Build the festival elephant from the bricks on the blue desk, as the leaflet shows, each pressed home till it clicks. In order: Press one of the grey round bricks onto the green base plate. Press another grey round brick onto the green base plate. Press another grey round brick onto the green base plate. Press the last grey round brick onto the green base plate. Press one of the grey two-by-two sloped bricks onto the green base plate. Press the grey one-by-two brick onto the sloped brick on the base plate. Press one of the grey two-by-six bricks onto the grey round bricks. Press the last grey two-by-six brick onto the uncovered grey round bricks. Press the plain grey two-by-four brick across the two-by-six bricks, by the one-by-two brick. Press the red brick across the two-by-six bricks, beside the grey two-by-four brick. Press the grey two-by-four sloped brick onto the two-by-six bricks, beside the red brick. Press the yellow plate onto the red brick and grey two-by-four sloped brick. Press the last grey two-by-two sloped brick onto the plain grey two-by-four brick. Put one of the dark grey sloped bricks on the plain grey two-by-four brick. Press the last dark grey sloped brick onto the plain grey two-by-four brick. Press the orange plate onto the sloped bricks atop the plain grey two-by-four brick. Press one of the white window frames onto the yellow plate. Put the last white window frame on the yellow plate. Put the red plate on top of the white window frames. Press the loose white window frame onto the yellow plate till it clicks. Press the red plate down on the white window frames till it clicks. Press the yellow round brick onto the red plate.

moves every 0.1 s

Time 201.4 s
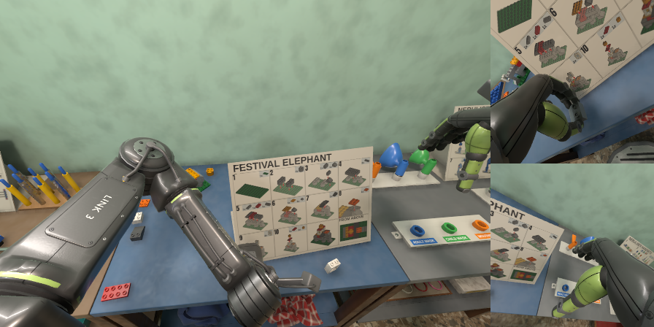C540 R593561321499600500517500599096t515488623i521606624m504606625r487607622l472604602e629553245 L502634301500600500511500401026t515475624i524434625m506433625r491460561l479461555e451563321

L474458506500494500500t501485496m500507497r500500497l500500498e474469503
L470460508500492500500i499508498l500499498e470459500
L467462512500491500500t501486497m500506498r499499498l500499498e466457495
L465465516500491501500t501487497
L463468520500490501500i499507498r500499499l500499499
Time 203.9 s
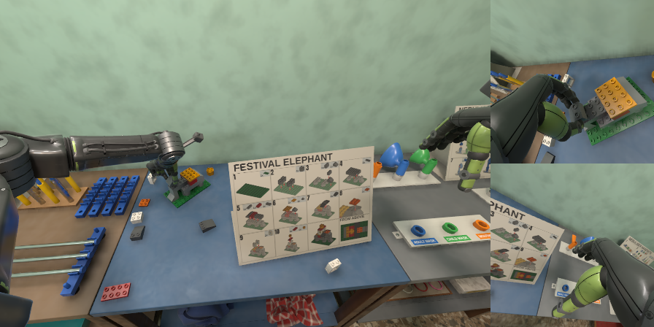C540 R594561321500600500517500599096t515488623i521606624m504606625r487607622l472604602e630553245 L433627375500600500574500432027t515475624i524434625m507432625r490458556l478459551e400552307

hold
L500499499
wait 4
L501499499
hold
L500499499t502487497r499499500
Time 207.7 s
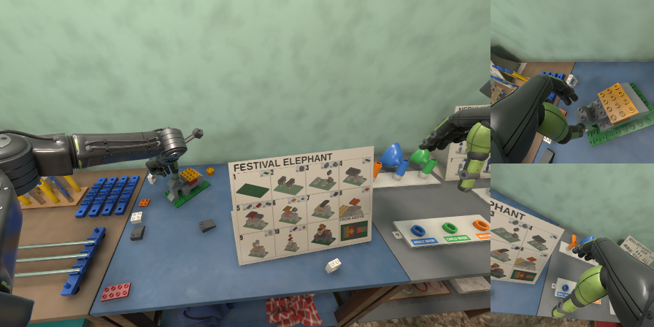C540 R594561321500600500517500599096t515488623i521606624m504606625r487607622l472604602e630553245 L433624376500600501579501438041t515481624i524425625m507425625r490460566l478461558e401552307

L487499509e501499501
L487501509e501499501
L491502507
L496505502
L499506500
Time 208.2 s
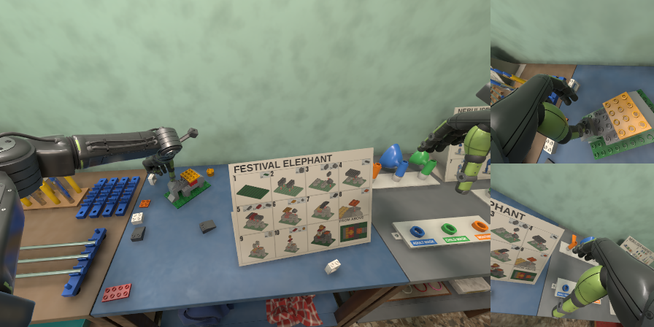C540 R594562321500600500517500599096t515488623i521606624m504606625r487607622l472604602e630553245 L428627380500600500579500438041t515481624i524425625m507425625r490460566l479461560e402553307

L500509499
L500511499
L499514498
L499515498
L498517498t502501501
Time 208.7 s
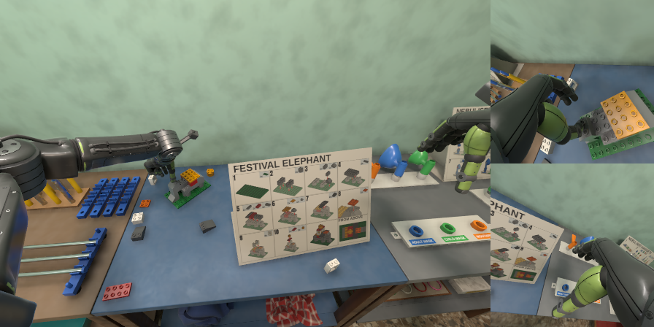C540 R594562321499600500517500599096t515488623i521606624m504606625r487607622l472604602e630553246 L428628381501600501579499438039t512480623i524425625m507425625r490460566l479461560e402555309

L498517498t503502502
Lt504502502
L498514498499500502500t505503502
L498507498
L498499498t505504502
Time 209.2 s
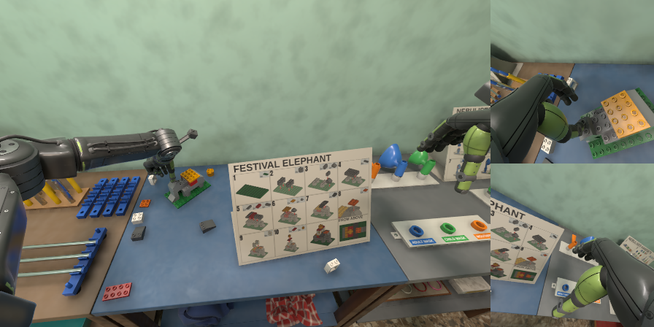C540 R594562321500600500517500599096t515488623i521606624m504606625r487607622l472604602e630553246 L428628380502600499579498438039t515479624i524425625m507425625r490460566l479461560e401555308

L499491499
L500488499t503504501
L500490498t501501500
Lt498499499
Lt497498499
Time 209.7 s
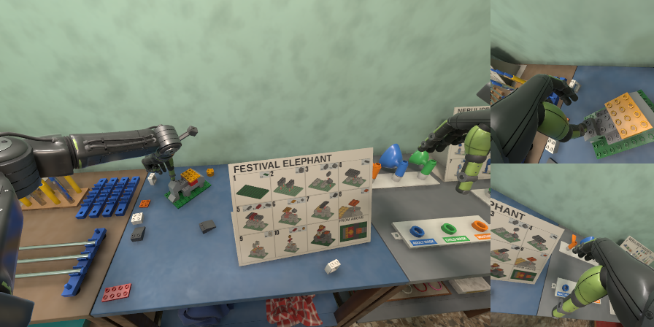C540 R594562321500600500517500599096t515488623i521606624m504606625r487607622l472604602e630553245 L428625380500600500579500438042t517482625i524425625m507425625r490460566l479461560e401553307

hold
hold
hold
Lt500503500i499496501m499505498
Lt500512501i497485502m498519487
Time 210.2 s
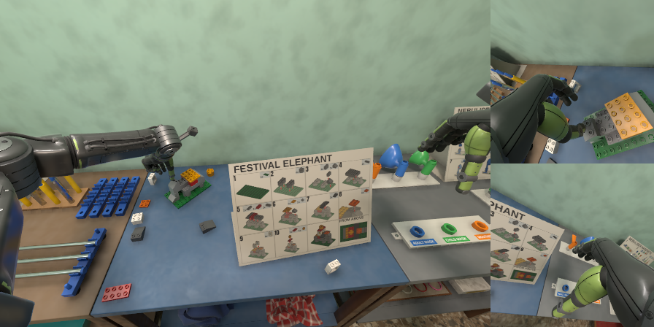C540 R594562321500600500517500599096t515488623i521606624m504606625r487607622l472604602e630553245 L428625380500600500579500438042t515483625i523422626m506428623r490460566l479461560e401553307

Lt500523500i496476500m499527471
Lt500525499i493478498m501524457
Lt500519497i494485496m501512469
Lm501503481
Lm500500493
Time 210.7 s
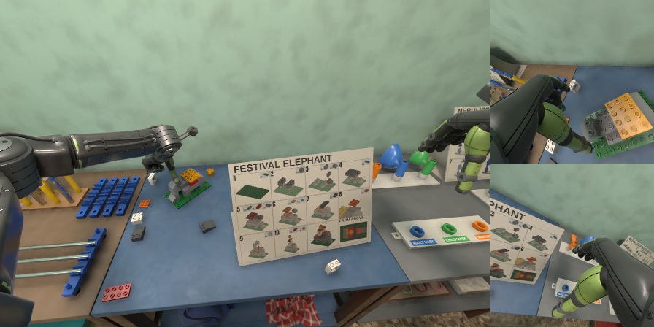C540 R594562321500600500517500599096t515488623i521606624m504606625r487607622l472604602e630553245 L428625380500600500579500438070t515511623i515395624m506456577r490460566l479461560e401553307

Lm500500496
hold
hold
L499490497500499500500t500488502i499512502e500492499
L497482493500496500500t500483502i500519502
L493484484500491500500t500484501
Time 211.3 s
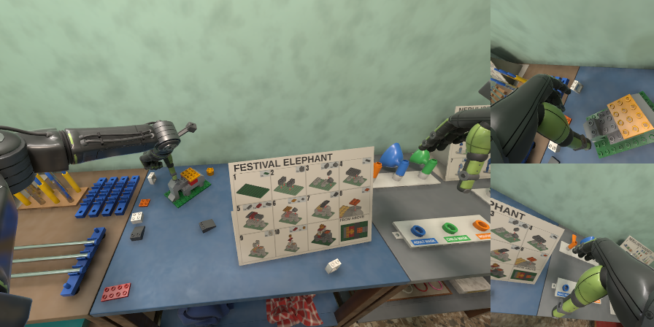C540 R594561321500600500517500599096t515488623i521606624m504606625r487607622l472604602e630553245 L428620378500600500580500440056t515502625i515406625m506456574r490460566l479461560e400550306

L490492476500487500500t500489500i500512500
L487501471500483500500t500489500i500510500
L487507469500482500500t500493500i500505500
L487510468499481500500i500504500
L487509468499481500500t500497500e491504493
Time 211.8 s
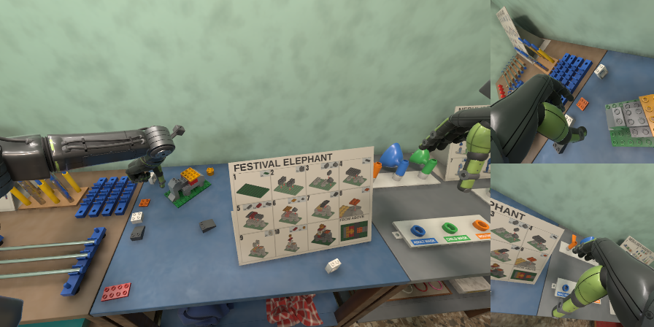C540 R594561321500600500517500599096t515488623i521606624m504606625r487607622l472604602e630553245 L421621364500600500594500467034t515487625i515420625m506456574r490460566l479461560e395551302

L487509468500481500500t500501500i500502500e491501492
L486510468500481500500t501493499i501508499m500500498r500500499l500500499
L486511467499481500500t500498500i500503500m500500499r501500500l500499500
L487510469499482500500t500499500i500498500m500500501r501500500l500500501
L488514471499484500500m500500501r500500501l500500501
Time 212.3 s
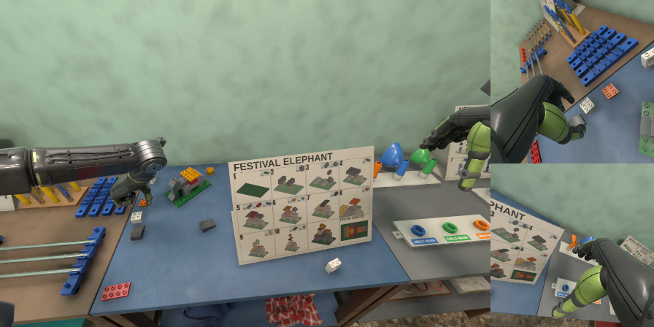C540 R594560321500600500517500599096t515488623i521606624m504606625r487607622l472604602e630552246 L414626347500600500600500501028t515484624i515424625m506457574r491460566l479461560e389553297

L490517475500486500500r499500500
L493518484500490500500
L496516491500495500500
L499509496
hold
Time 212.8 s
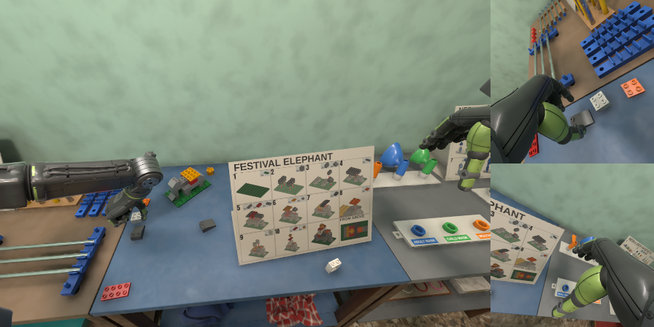C540 R594560321500600500517500599096t515488623i521606624m504606625r487607622l472604602e630552246 L411635339500600500599500516030t515484625i515422625m506457574r490460566l479461560e387557295

hold
hold
L500508499499499499500
L501517499
L501522499e507506507
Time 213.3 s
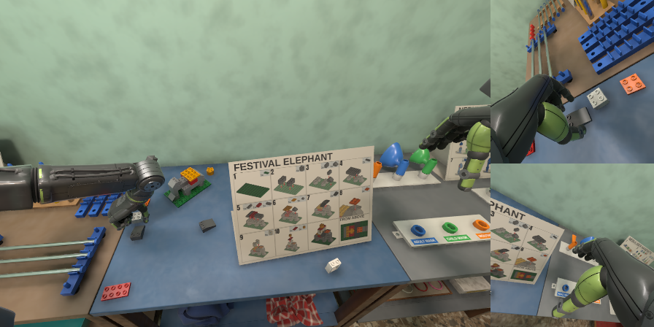C540 R594560321500600500517500599096t515488623i521606624m504606625r487607622l472604602e630553246 L412640339501600499599500517030t515484625i515422625m506457574r490460566l479461560e388559296

L501520500
L500515500
L500511499
L500507499
hold
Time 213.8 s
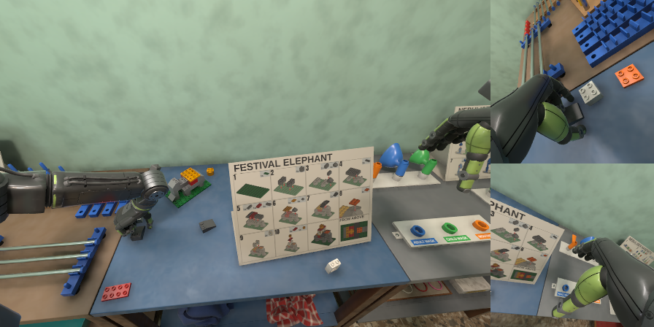C540 R594561321500600500517500599096t515488623i521606624m504606625r487607622l472604602e630553245 L412647339501600499599500517030t515484625i515422625m506457574r490460566l479461560e390562298

L500501499
hold
hold
L499500499
L499501498
L499501498501500500500
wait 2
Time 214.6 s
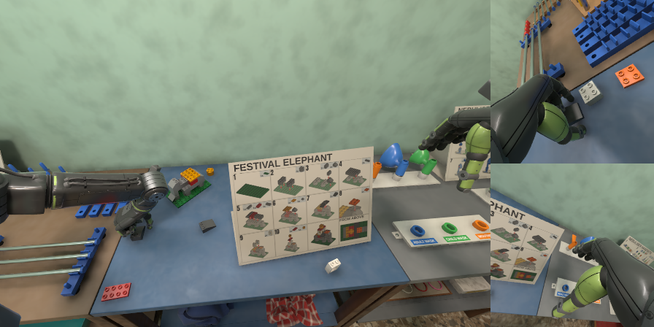C540 R594561321500600500517500599096t515488623i521606624m504606625r487607622l472604602e630553245 L411648339500600500599500517030t515485625i515422625m506457574r490460566l479461560e390562298

Lt500493500i500506500
Lt500488500i500512500
hold
Lt500494499i500505499l500500499
Lt501482495i502517495m500500497r500499498l500500497
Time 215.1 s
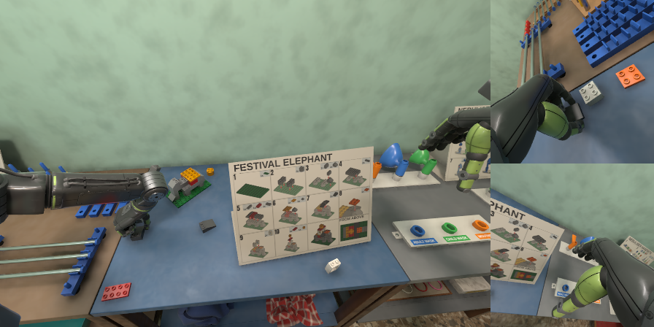C540 R594561321500600500517500599096t515488623i521606624m504606625r487607622l472604602e630553246 L411647339500600500599500517017t515475625i515430625m506457574r490460566l478461560e390562298

Lt502475492i503524492r500500497l501500497
L499499499t503472490i504526491m500500497r500500497
L499490499i504526491m500500497r500500497l501499497
L500480500500501500500t503474491m500500497r500500497
L503475502499506500500t503475492i503524492m500500497r500500497l500500498
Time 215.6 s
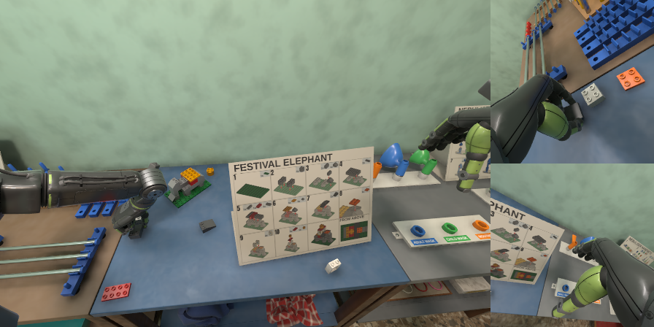C540 R594561321500600500517500599096t515488623i521606624m504606625r487607622l472604602e630553245 L412644339500600500599500516013t515472624i516432625m506456569r490460561l479460555e389560297

L506475505498512500500t502477493i503523493m500500497r500500497l500500498
L508479507498516500500t502479493i502521493m500500497l500500498
L509484509499517500500t502481494i502519494m500500497r500499497l500499498e500491501
L509488509498518501500t502483495i503518495m500500497l500499498e502491502
L509489509498519501500t502484496i503516496m500499498e501492501
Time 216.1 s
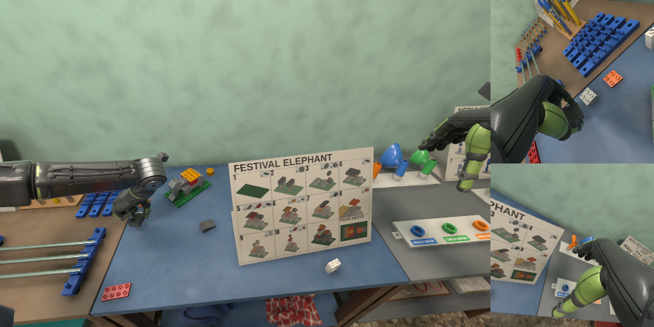C540 R594561321500600500517500599096t515488623i521606624m504606625r487607622l472604602e630553245 L416634344500600497599500488013t515472624i516432625m506456564r490459557l478459552e389556297

L510490508498519500500t502485496r500499499l500499499
L509491508499518500500t501485496i501515496m500499499
L509491509499518501500r500499499
L509491508499519501500r500499499
L510491508498519501500
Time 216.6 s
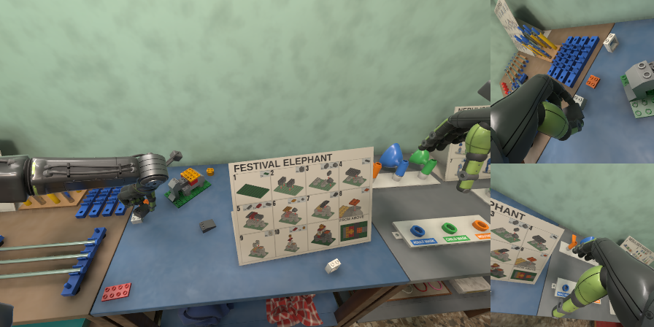C540 R594561321500600500517500599096t515488623i521606624m504606625r487607622l472604602e630553245 L421630348497600494589500455014t515473624i515432625m506455563r490458556l478458551e388553297

L509491508498518501500
L510491509499518501500
L509492508499518501500e501492500
L509492508499518501500e501492500
L510491508499519501500
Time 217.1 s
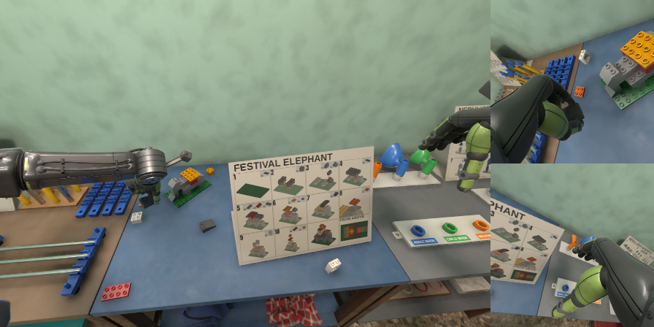C540 R594561321500600500517500599096t515488623i521606624m504606625r487607622l472604602e630553245 L426625353492599493569500427014t515473624i515432625m506455563r490458556l478458551e389550296

L510491508499519502500
L509491508500518502500
L509492508500518501500
L509492509499519501500
L510492508499519502500
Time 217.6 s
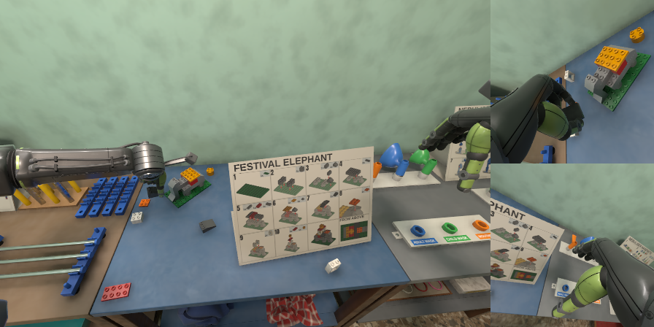C540 R594561321500600500517500599096t515488623i521606624m504606625r487607622l472604602e630553245 L431621358487599494539500408014t515473624i515432625m506455563r490458556l478458551e388549295

L510493508500518502500
L510493508500518502500
L509493508500518502500e501495500
L509493507500518501500e501495500
L509494507500519501500
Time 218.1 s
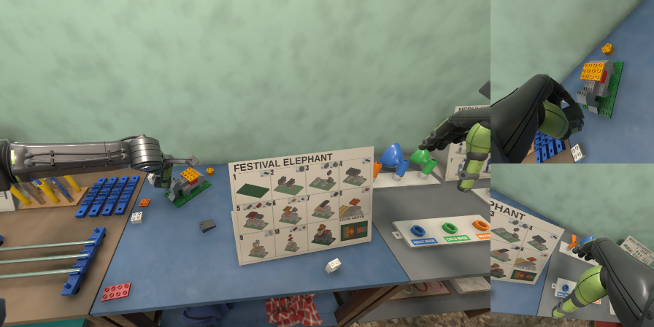C540 R594561321500600500517500599096t515488623i521606624m504606625r487607622l472604602e630553245 L436618363482598499506500400014t515473624i515432625m506455563r490458556l478458551e388547295

L509495508501519502500
L509496508501518502500
L509496508501518502500
L509496508501518502500
L509497507501519502500
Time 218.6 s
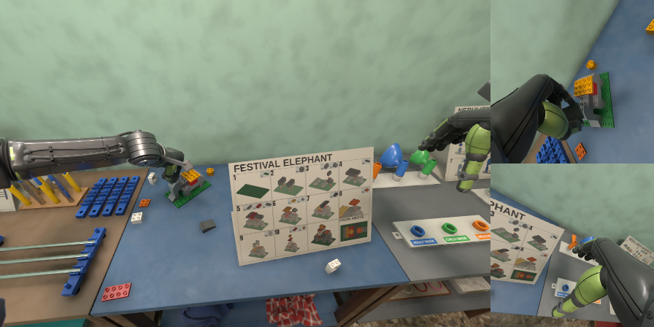C540 R594561321500600500517500599096t515488623i521606624m504606625r487607622l472604602e630553245 L441617368479598506472500404014t515473624i515432625m506455563r490458556l478458551e388547295

L509498507501519501500
L509501507501518501500e505495504
L509503508501518502500e506497506
L508505507501517502500e505502506
L507509505501514501500e504504505
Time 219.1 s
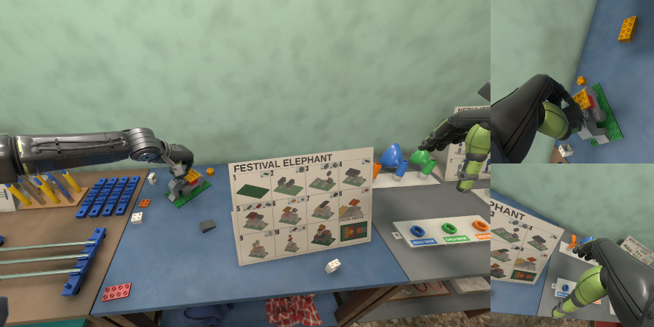C540 R594561321500600500517500599096t515488623i521606624m504606625r487607622l472604602e630553245 L446618373479597515442500419014t515473624i515432625m506455563r490458556l478458551e389547297

L504513503501510500500t500486496e505503505
L502514502500506500500e504504504
L501508500500503500500
hold
Lt501484496i503516496
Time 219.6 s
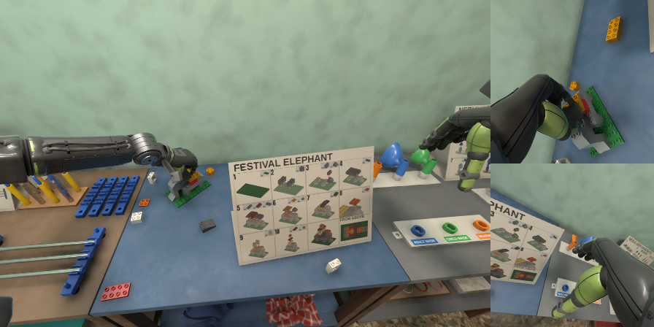C540 R594561321500600500517500599096t515488623i521606624m504606625r487607622l472604602e630553245 L447623374481597517433500426014t515473624i515432625m506455563r490458556l478458551e391547298

hold
Lr499502504
Lr499501506
hold
Lr500500506
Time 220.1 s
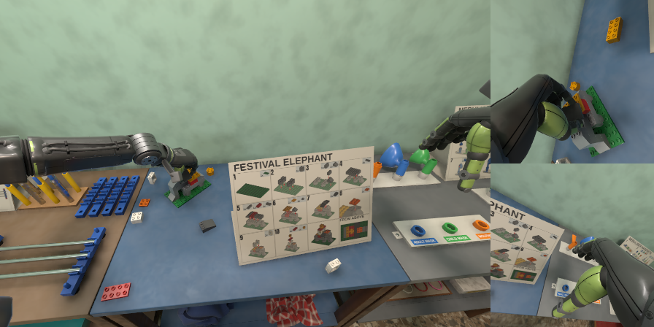C540 R594561321500600500517500599096t515488623i521606624m504606625r487607622l472604602e630553245 L447623374481597517433500425014t514473624i516432625m506455563r489459561l478458551e391547298

Lr500500506
Lr500500506
Lt502484496r500499507
Lr500499507
hold
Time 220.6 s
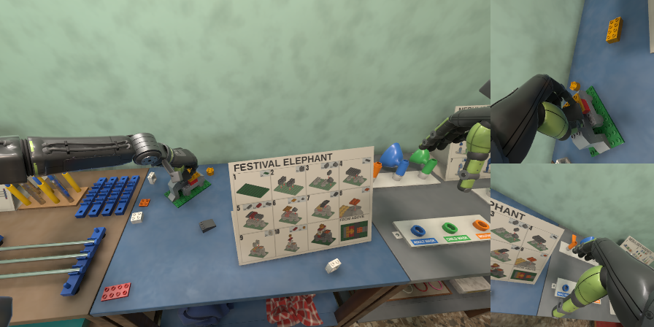C540 R594561321500600500517500599096t515488623i521606624m504606625r487607622l472604602e630553245 L447623374481597517433500425014t514473624i516432625m506455563r490459571l478458551e391547298

hold
Lr500503502
Lr500502503
Lr500501503
Lr500500504
Lr500501504
Lr500501504
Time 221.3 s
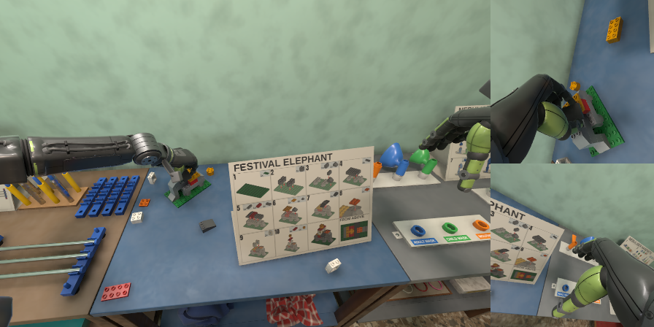C540 R594561321500600500517500599096t515488623i521606624m504606625r487607622l472604602e630553245 L447623374481597517433500425014t515473624i516432625m506455563r490461580l478458551e391547298

Lr500501503
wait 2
Lr500501504
hold
Lr500501504
Lr500500504
Lr500500504
Lr500500504
Lr500500504
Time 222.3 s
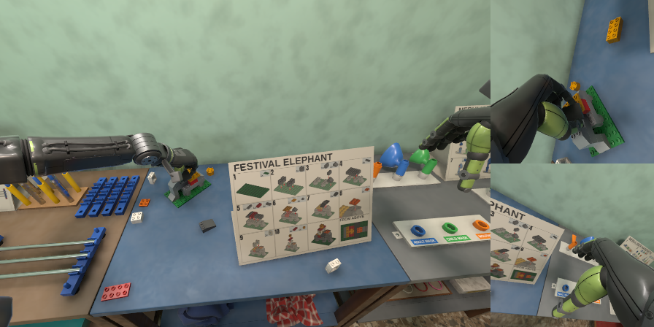C540 R594561321500600500517500599096t515488623i521606624m504606625r487607622l472604602e630553245 L447623374481597517433500425014t515473624i516432625m506455563r490463591l478458551e391547298

hold
hold
Lr500500504
hold
Lr500500504
Lr500499504
Lr500499504
Lr500499504
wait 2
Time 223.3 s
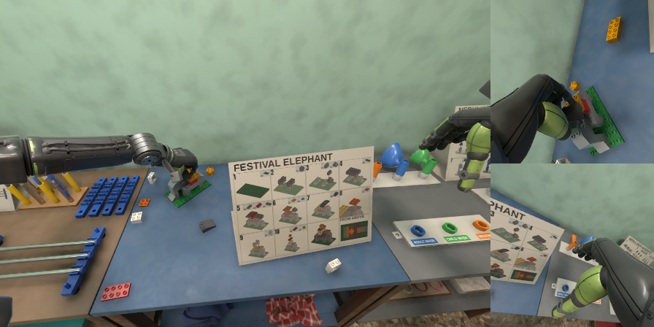C540 R594561321500600500517500599096t515488623i521606624m504606625r487607622l472604602e630553245 L447623374481597517433500425014t515473624i516432625m506455563r490461602l478458551e391547298

hold
Lr500499504
hold
Lr500498504
Lr500497504
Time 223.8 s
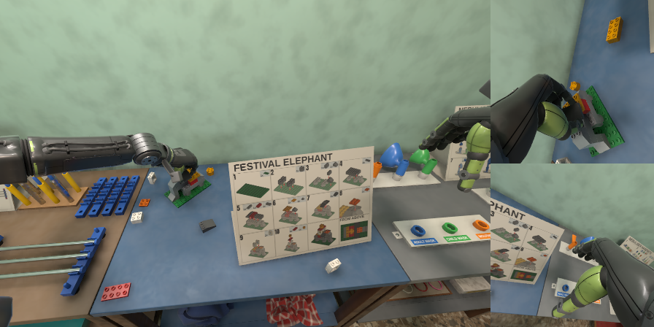C540 R594561321500600500517500599096t515488623i521606624m504606625r487607622l472604602e630553245 L447623374481597517433500425014t515473624i516432625m506455563r490461606l478458551e391547298

Lr500496505
Lr500496505
hold
hold
hold
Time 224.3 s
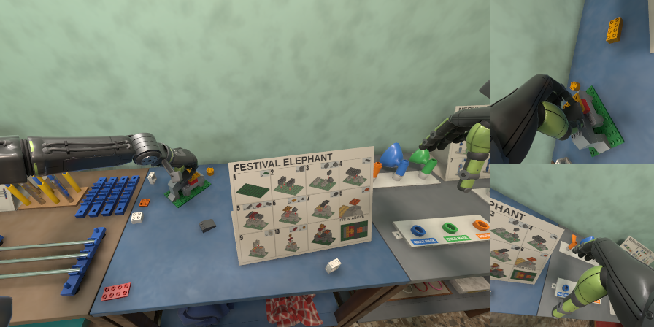C540 R594561321500600500517500599096t515488623i521606624m504606625r487607622l472604602e630553245 L447623374481597517433500425014t515473624i516432625m506455563r490458610l478458551e391547298

L499500499500498500500
L498501500499496500500
L498505499499496500500
L499508499
L500509498500500500500
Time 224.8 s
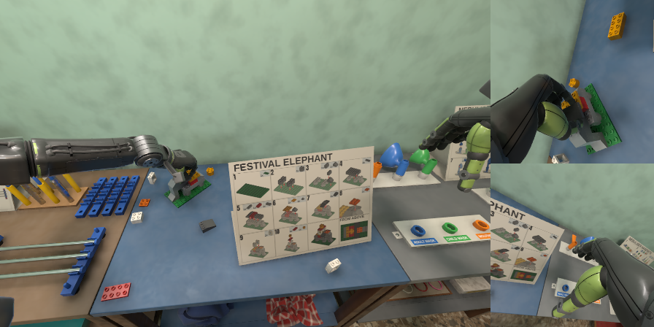C540 R594561321500600500517500599096t515488623i521606624m504606625r487607622l472604602e630553245 L447625374480597515437499422014t515473624i516432625m506455563r490458610l478458551e391548299

L500508499
L499506498
L499504498
L499504498
L499504498
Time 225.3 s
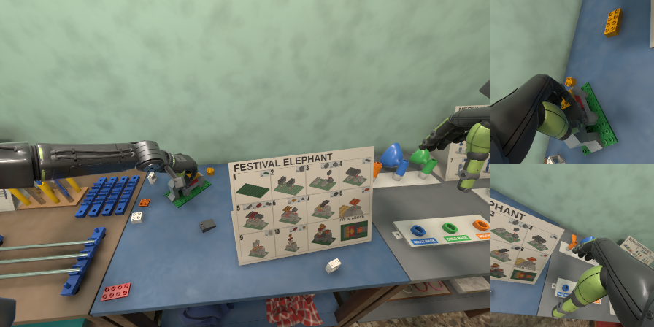C540 R594561321500600500517500599096t515488623i521606624m504606625r487607622l472604602e630553245 L447629374480597515437499423014t515473624i516432625m506455563r490458610l478458551e392550299

L499503499
L499502499
L500502499
L501503500
L500503500
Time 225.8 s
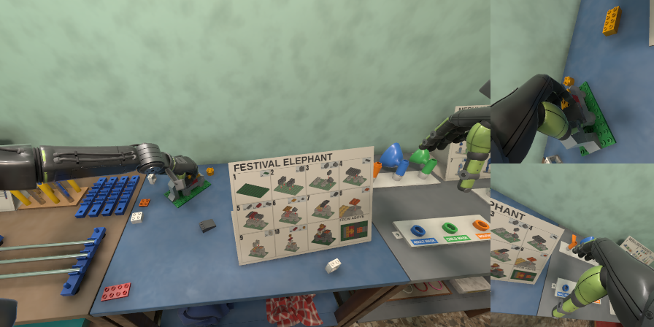C540 R594561321500600500517500599096t515488623i521606624m504606625r487607622l472604602e630553245 L447631374480597516437499423014t515473624i516432625m506455563r490458610l478458551e392551300

L499505499r499498503
L499507499
L499509499r499498503
L499507499
L498507498t502482495i502514496r499496504
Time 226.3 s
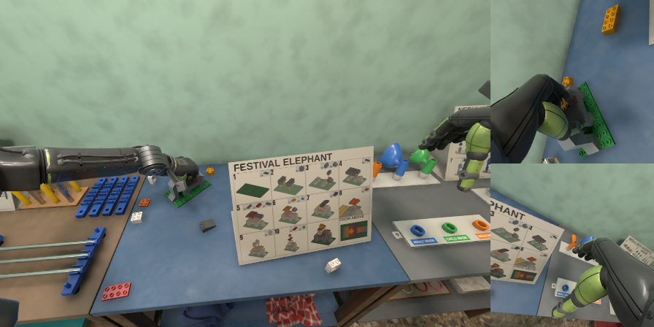C540 R594561321500600500517500599096t515488623i521606624m504606625r487607622l472604602e630553246 L447632375480597516436500423015t514475625i516433625m506455563r489459610l478458551e392552301

Lr500495505
L498506498
L498503498
L498501498
L498500498
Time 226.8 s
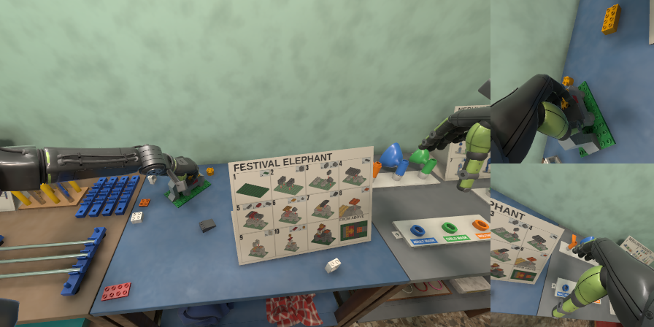C540 R594561321500600500517500599096t515488623i521606624m504606625r487607622l472604602e630553246 L447632374479597516437499423015t515474625i517433625m506455563r490459610l478458551e392552301

hold
hold
Lt501487497i501511497r500498502
Lt500496499i500504499r500499500
Lt500501500i500499500r500501500
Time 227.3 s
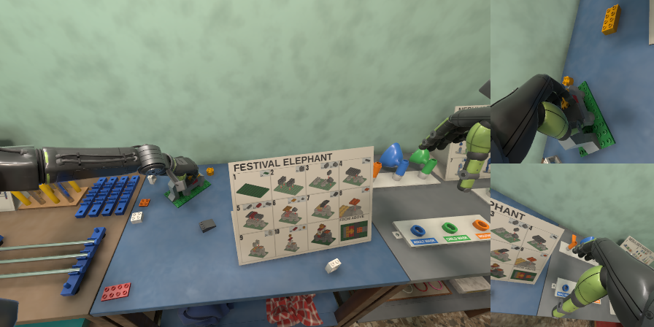C540 R594561321500600500517500599096t515488623i521606624m504606625r487607622l472604602e630553245 L447632374480597516436499423016t515475625i517432625m506455563r490458610l478458551e392552300

Lt500503500i500497500r500500501
Lt500505500i500495500r500500501
Lt501507500i500493500m500501505r501507476l500502504
Lt501505500i499496500m500501506r500502462l500501504
Lm500500506r501501467l500501505
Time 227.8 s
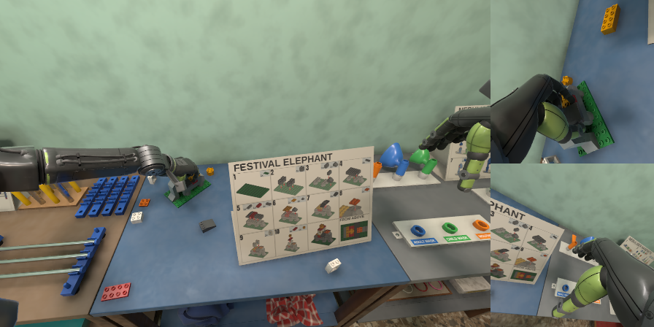C540 R594561321500600500517500599096t515488623i521606624m504606625r487607622l472604602e630553245 L447632374480597515437499423026t515482625i516425625m506456568r490464579l478460555e392552300

L500498500t500500499i499500500m500500506r500497485l500501504
L500493499t500499500i499500500m500500505r500498493l501501504
L500486499i499500500m500500504r500497495
L500482499m500500502
L500483499r500499498e499489498
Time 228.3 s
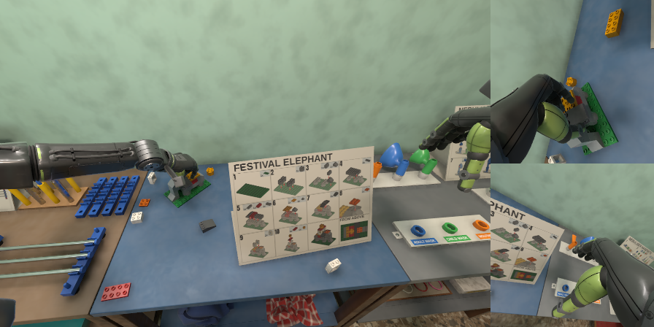C540 R594561321500600500517500599096t515488623i521606624m504606625r487607622l472604602e630553245 L447627374480597515437499423025t515481625i515425625m506456574r490460567l479461559e391550299

L500489499e501491500
L500495499e500498500
L500499499e500501500
hold
hold
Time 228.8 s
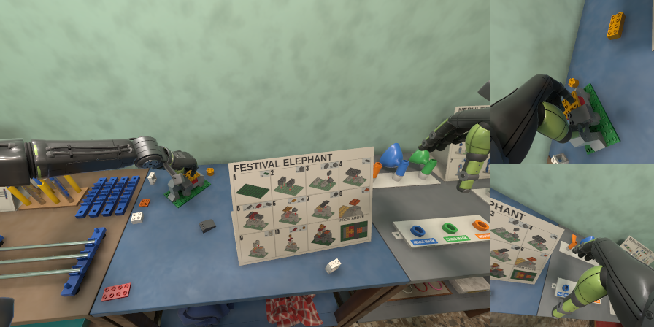C540 R594561321500600500517500599096t515488623i521606624m504606625r487607622l472604602e630553245 L447626374480597515437499423025t515481625i515425625m506456574r490460567l479461559e391548299

hold
Ri499500500m500493500r500499500
Ri497500500m500467494r500480501l501492504
Ri495500500m501445473r501448487l503463506
Ri495500500m502450457r502438457l507439486
Rm502473461r502459447l506447460
